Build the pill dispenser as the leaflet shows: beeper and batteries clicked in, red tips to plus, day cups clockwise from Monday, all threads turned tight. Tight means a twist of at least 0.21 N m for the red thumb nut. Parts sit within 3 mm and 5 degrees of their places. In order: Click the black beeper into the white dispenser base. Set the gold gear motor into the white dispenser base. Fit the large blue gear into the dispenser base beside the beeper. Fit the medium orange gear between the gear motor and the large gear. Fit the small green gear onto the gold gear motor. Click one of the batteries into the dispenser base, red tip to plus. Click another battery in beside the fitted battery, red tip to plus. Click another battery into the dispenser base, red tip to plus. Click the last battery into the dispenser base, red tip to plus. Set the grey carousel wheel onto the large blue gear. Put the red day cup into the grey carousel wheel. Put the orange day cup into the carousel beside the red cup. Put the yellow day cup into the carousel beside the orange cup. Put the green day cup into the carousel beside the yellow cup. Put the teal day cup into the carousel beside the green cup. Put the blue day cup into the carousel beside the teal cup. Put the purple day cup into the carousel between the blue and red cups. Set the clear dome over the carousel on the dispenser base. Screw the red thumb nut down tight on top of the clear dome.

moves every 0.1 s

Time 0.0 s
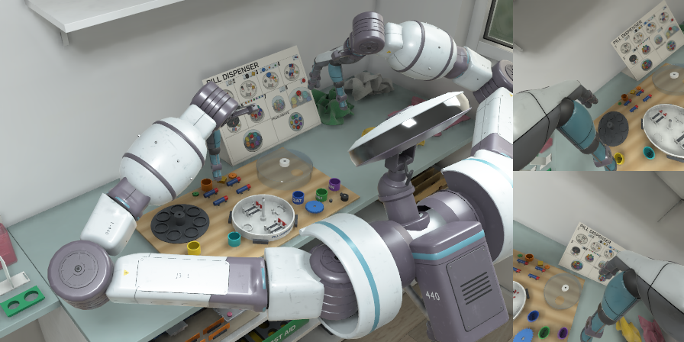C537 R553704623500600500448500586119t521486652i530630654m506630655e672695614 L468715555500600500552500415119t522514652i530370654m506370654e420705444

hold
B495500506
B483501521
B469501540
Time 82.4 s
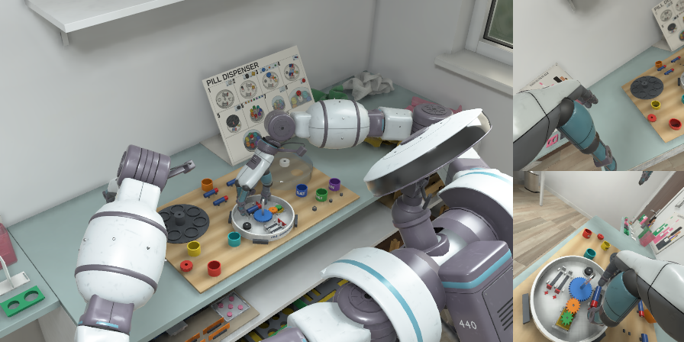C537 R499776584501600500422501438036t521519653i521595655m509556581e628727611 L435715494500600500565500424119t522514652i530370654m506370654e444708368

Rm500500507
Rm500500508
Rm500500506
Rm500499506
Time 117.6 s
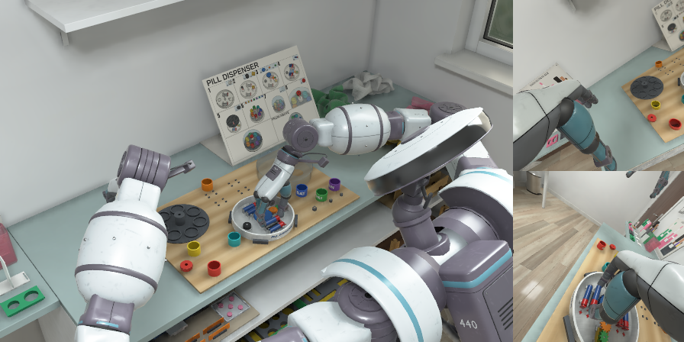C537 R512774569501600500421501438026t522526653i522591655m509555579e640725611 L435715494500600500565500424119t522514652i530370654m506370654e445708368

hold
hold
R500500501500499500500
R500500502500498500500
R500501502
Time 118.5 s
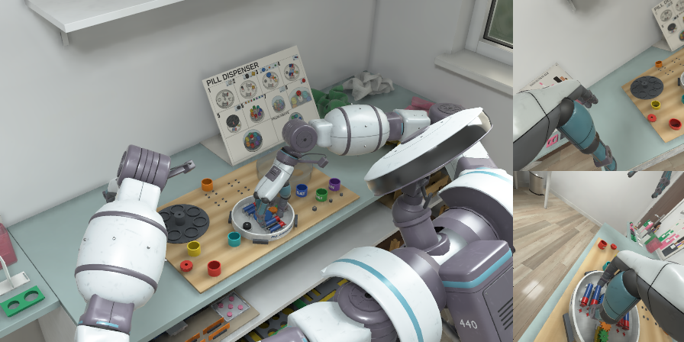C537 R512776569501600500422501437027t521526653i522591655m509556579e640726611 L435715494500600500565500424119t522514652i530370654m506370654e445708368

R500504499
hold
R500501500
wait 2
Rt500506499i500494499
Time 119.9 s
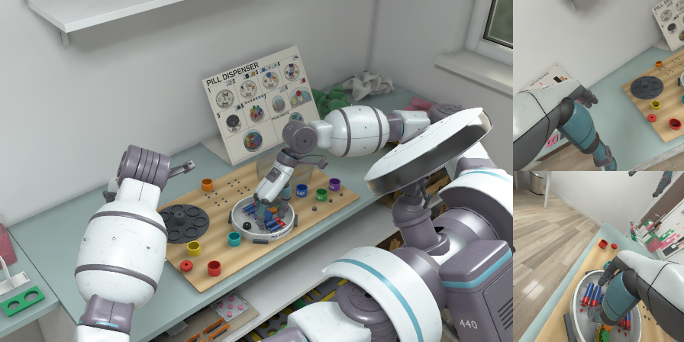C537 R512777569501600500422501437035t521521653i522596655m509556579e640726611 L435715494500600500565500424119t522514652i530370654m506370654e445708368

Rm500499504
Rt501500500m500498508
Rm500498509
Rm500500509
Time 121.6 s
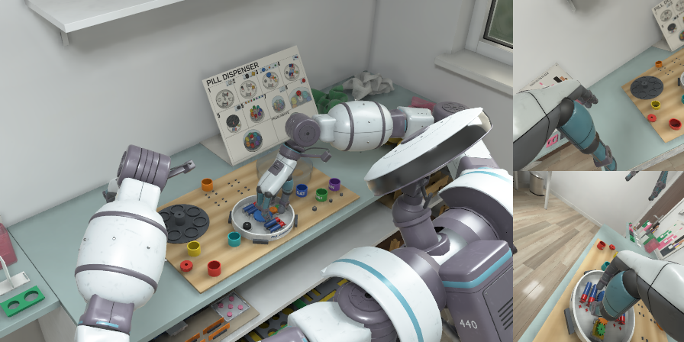C537 R515772572501600500422501437015t522533653i523583655m509554593e643725611 L435715494500600500565500424119t522514652i530370654m506370654e445708368

R506500507t500501500i500499500m500500501
R504501504m500500501
R502501502t500509498i501492498m500500499
Rt500499500i500501500m500500501
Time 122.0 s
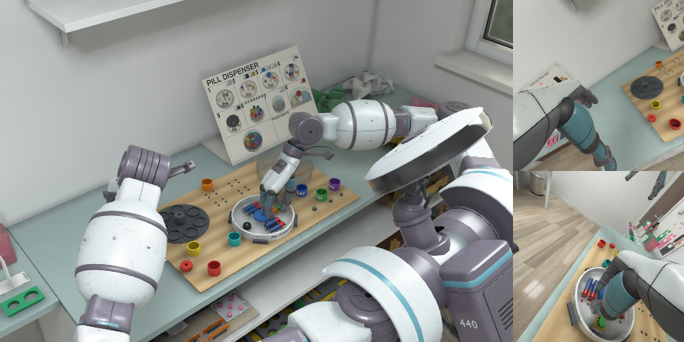C537 R517772574501600500422501437009t522537653i523579654m509554592e645724611 L435715494500600500565500424119t522514652i530370654m506370654e445708368

Rt500503499i500497499m499500500
Rt499495502i499506502m500500501
hold
R500501500
R500503500t500499500
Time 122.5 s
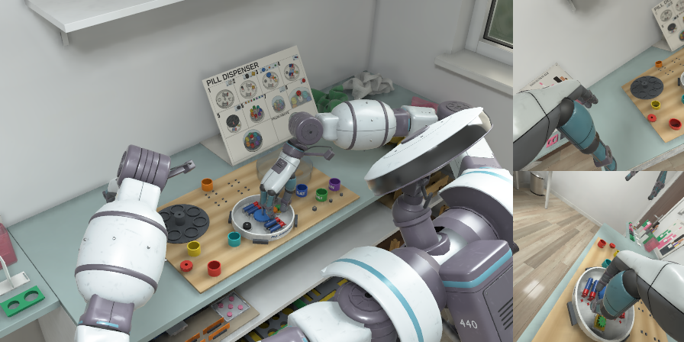C537 R517772574501600500422501437011t521536654i523580655m509554593e645724611 L435715494500600500565500424119t522514652i530370654m506370654e445708368

R500505500
R500506500
R500506500
R500508500
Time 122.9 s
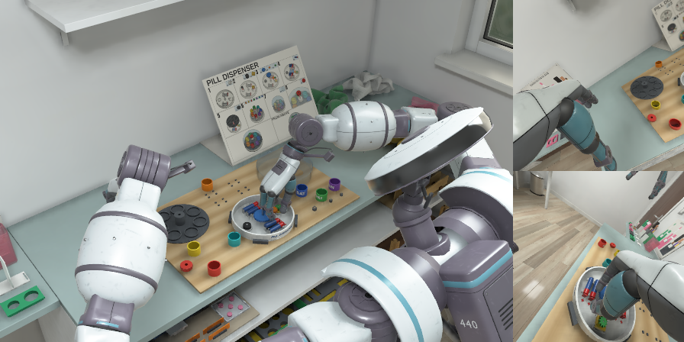C537 R517774574500600500422500437011t521536653i523579655m509554593e645725611 L435715494500600501565500424119t522514652i530370654m506370654e445708368

R500509500
R500511501
R501511501i499503501
R501513501i499504501
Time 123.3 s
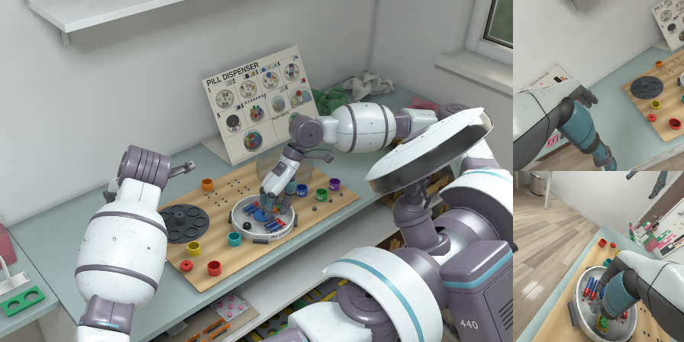C537 R516775573500600500423500437010t521536653i523579654m509554593e645726611 L435715494500600501565500424119t522514652i530370654m506370654e445708368

R501513501
R501515501i499504501
R500501501500500499500
Ri499505502
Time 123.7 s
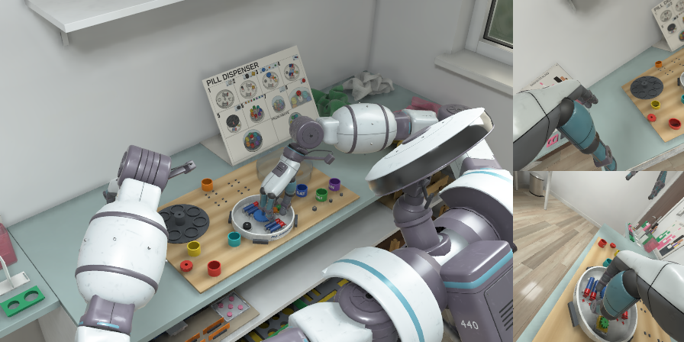C537 R517775573499600499423499437011t521536653i523579654m509554593e646727610 L435715494500600501565500424119t522514652i530370654m506370654e445708368

R499501501501500499500i499505501
Ri500501500
R501502500i500500499
hold
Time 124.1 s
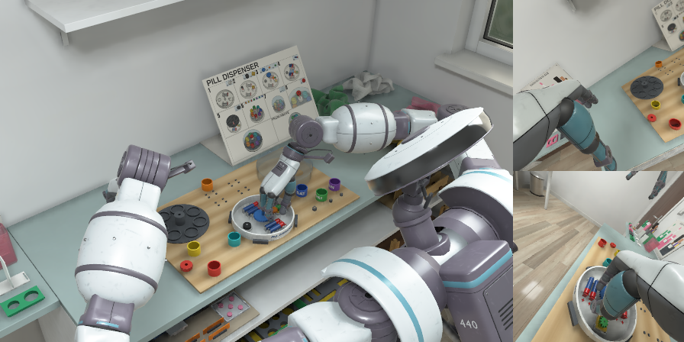C537 R516775573499600500423499437012t521536653i523582655m509554593e645727610 L435715494500600501565500424119t522514652i530370654m506370654e445708368

R501499500501500499500i500499500
R500493500
R498484499500500500500t500496500i499503500
R496473499t500492500i499507500
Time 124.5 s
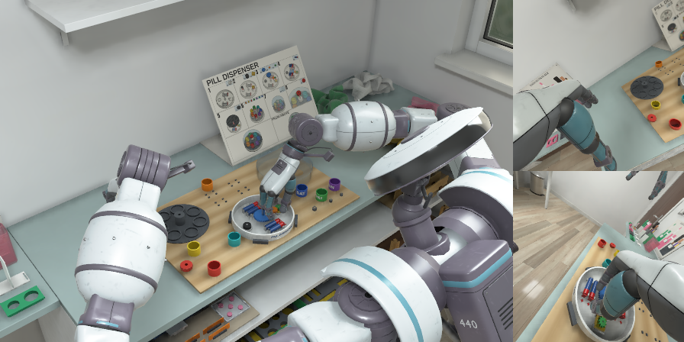C537 R516772573500600500423500437013t521535653i523582655m509554593e645725611 L435715494500600500565500424119t522514652i530370654m506370654e445708368

R491466499t500492500i499507500e490484503
R480464500e478482504
R466468500i500502500e462485503
R451475501e449489502
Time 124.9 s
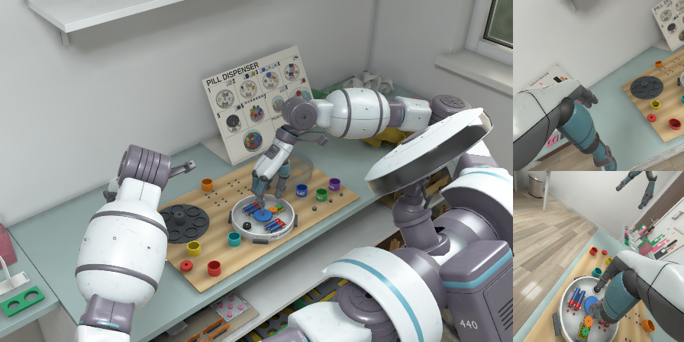C537 R509759573500600500422500437024t521527653i522589655m509554593e637720612 L435715494500600500565500424119t522514652i530370654m506370654e445708368

R441482500e439491499
R435492500e435495496
R433497500e434496492
R432504500501500500500e434500488
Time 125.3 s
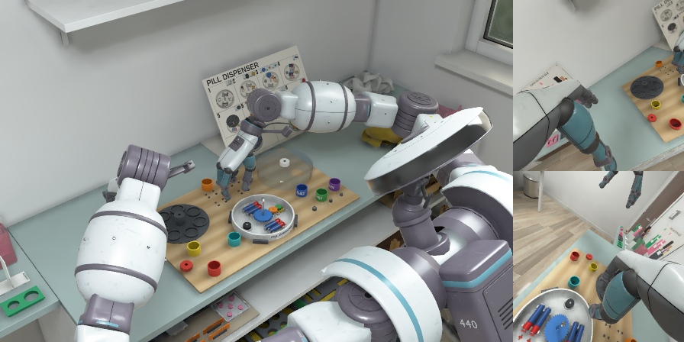C537 R484754573501600500423500437024t521527653i522589655m509554593e611717610 L435715494500600500565500424119t522514652i530370654m506370654e444708368

R433508500e437501485
R436514500e440505482
R441519500501500501500e448506481
R450522500
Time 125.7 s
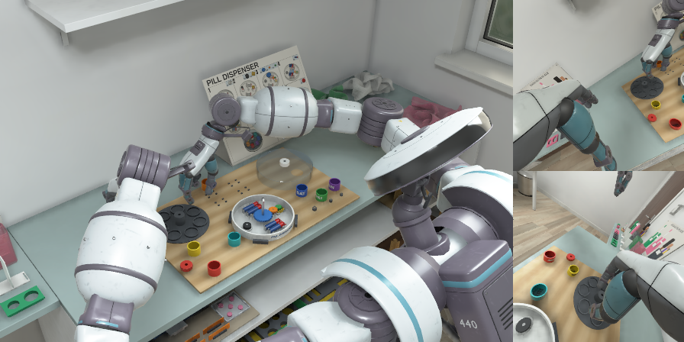C537 R459758573501600500423501436024t521527653i522589655m509554593e586718603 L435715494500600500565500424119t522514652i530370654m506370654e445708368

R460523501
R472523501
R483522501
R492518501
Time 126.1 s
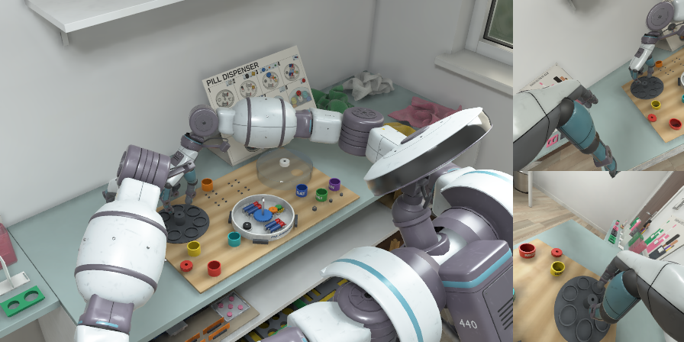C537 R446766573501600501423501436024t521527653i522589655m509554593e575722598 L435715494500600500565500424119t522514652i530370654m506370654e445708368

R498512501
R500505500
hold
hold
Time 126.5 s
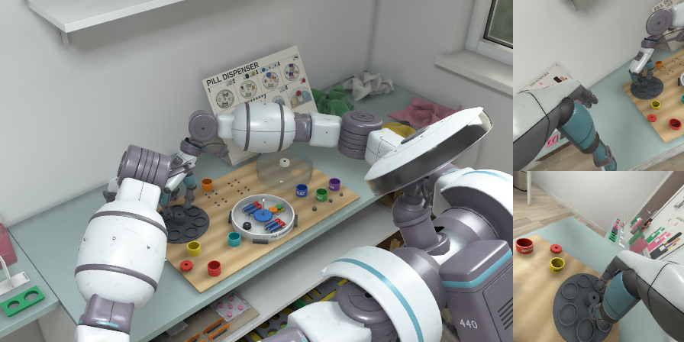C537 R445769574500600501423501436024t521527653i522589655m509554593e575724597 L435715494500600500565500424119t522514652i530370654m506370654e445708368

hold
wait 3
R500504500
R500508501500499499500
R500511501
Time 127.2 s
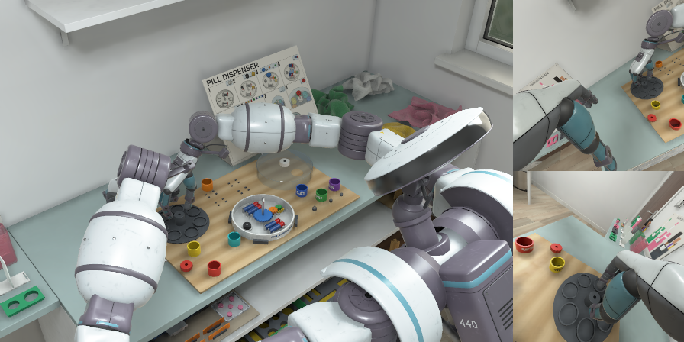C537 R445771574501600501423501436024t521527653i522589655m509554593e574725597 L435715494500600500565500424119t522514652i530370654m506370654e445708368

R500510500e500503499
R500510500e501501500
R500507500t500502500i500497500
R500506500t500506500i500494500
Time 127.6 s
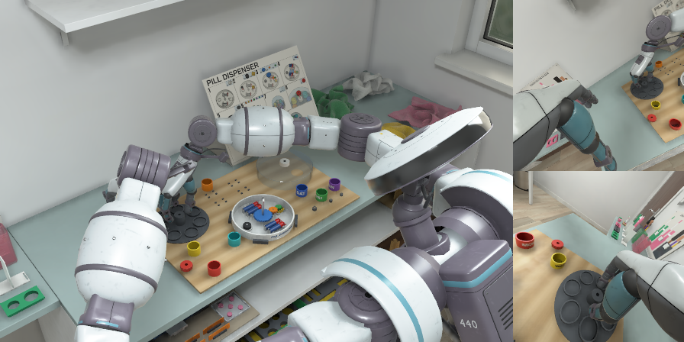C537 R445775574501600501423502436024t521527653i522589655m509554593e574726597 L435715494500600500565500424119t522514652i530370654m506370654e445708368

R500504500
Rt500505500i501494500
Rt500504500i501494500
Rt500504500i501494500
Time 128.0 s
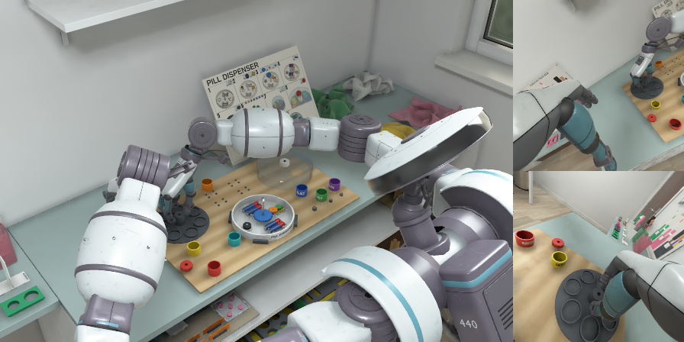C537 R445776574501600501423502436014t521533653i523582655m509554593e574726597 L435715494500600500565500424119t522514652i530370654m506370654e445708368

Rt500500499i500498500
Rt501508498i501490497m500500498
Rt502517495i503482494m500499496
Rt503524493i504478492
R500498500m500500496
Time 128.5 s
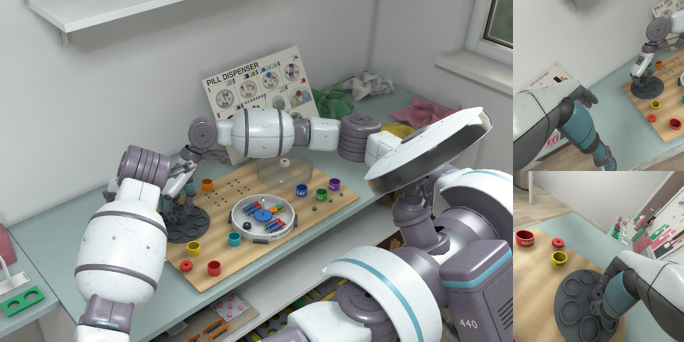C537 R445776574501600501423502436011t521534653i524578655m509553589e574726597 L435715494500600500565500424119t522514652i530370654m506370654e445708368

R500493499t502524493i503479493m500500496
R502485500m500500496
R505476500m500500496
R514469501t502520494i503481494m500500496
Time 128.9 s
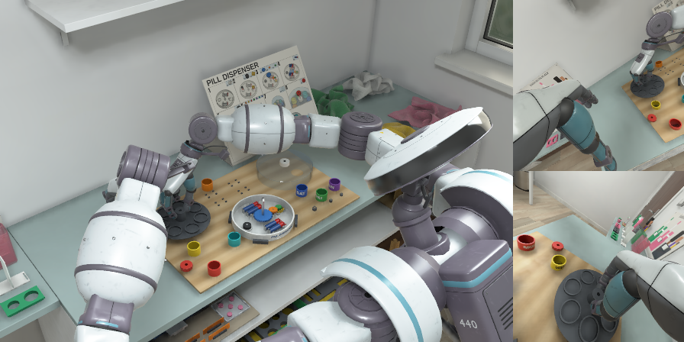C537 R446771574501600501423502436011t521535653i523578655m509554585e575724597 L435715494500600500565500424119t522514652i530370654m506370654e445708368

R525465501t502522494i503480493m500500496e523482513
R539465503t503523494i504478493m500500497e535481518
R551467503m500501497e547484521
R559472503t503523493e555489521
